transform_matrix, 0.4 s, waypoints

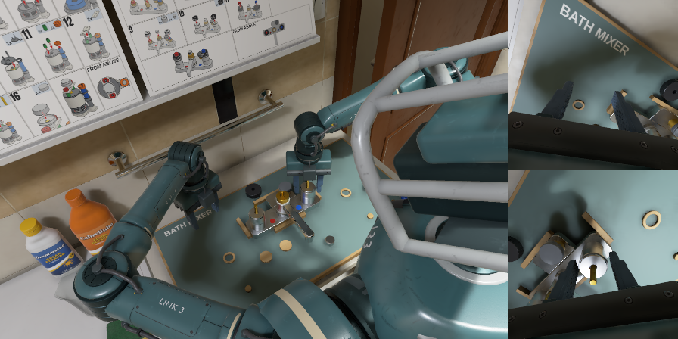R 455 -80 915, 0 0 -100, -54 -84 0, 49. L 511 200 940, 0 0 -100, 29 -96 0, 61. Base. Camera -57 310 1661, 63 -29 -72, -50 -86 -9
right matrix: 0.843 -0.537 0.005 0.455 -0.537 -0.843 0.001 -0.080 0.004 -0.003 -1.000 0.915; gripper: 0.049
left matrix: 0.956 0.292 -0.001 0.511 0.292 -0.956 0.000 0.200 -0.001 0.000 -1.000 0.940; gripper: 0.061
base: 0.000 0.000 0.000

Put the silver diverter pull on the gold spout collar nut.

right matrix: 0.861 -0.509 0.005 0.445 -0.509 -0.861 0.001 -0.077 0.004 -0.003 -1.000 0.948
left matrix: 0.956 0.292 0.000 0.511 0.292 -0.956 0.000 0.200 -0.001 0.000 -1.000 0.940
